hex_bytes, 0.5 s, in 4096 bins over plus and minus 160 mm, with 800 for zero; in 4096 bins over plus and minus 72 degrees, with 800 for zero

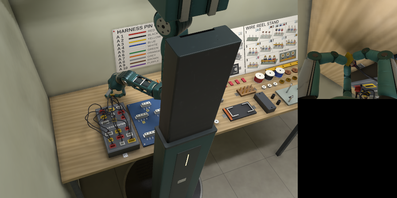R -198 1109 1014, -37 93 2, 42 18 -89, 21, tips 0 -10 129, 20 11 136, -20 12 137. Base. Camera 1924, 1 75 67, 100 -2 0

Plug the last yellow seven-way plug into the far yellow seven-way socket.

7F87DE7F37C984E7E5F5D800800800800800800800800800800800800
